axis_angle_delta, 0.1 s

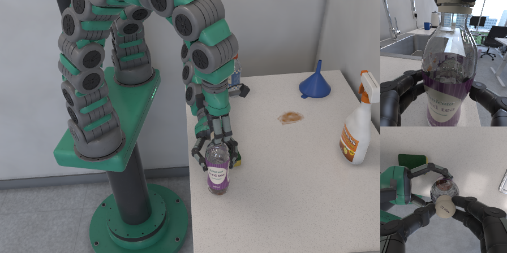R 496 -402 216, 0 0 -100, 48 -88 0, 20, tips 0 -18 144, 12 20 146, -12 19 146. L 502 -402 106, 33 -91 -26, -94 -34 1, 50, tips 0 38 145, 12 -29 146, -12 -30 146. Camera 597 -1087 861, -18 73 -66, 98 18 -6

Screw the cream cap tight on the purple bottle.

right position: 0.1 0.1 0.0; rotation: 0.00 0.00 -1.00 21.0; gripper: 0.5; thumb: 0.0 2.9 -1.6; index: 0.0 -2.6 -1.1; middle: 0.0 -2.3 -1.0
left position: 0.0 0.0 0.0; rotation: 0.19 -0.87 0.46 0.2; gripper: 3.6; thumb: 0.0 -3.3 -0.9; index: 0.0 2.8 -1.0; middle: 0.0 3.0 -1.1
